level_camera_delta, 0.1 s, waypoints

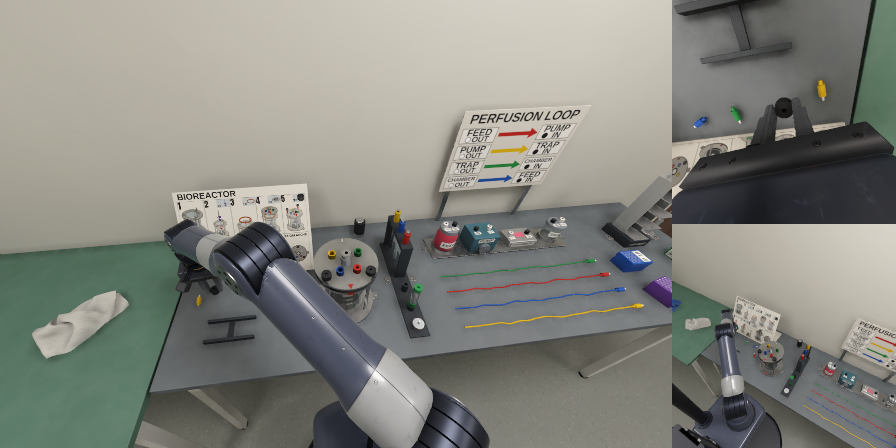R -366 688 442, 0 100 0, -97 0 -26, 25. Base. Head -7 44. Camera 763, 0 69 72, 100 0 0

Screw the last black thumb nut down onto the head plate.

R580450520500432499476 B500501501 E503500
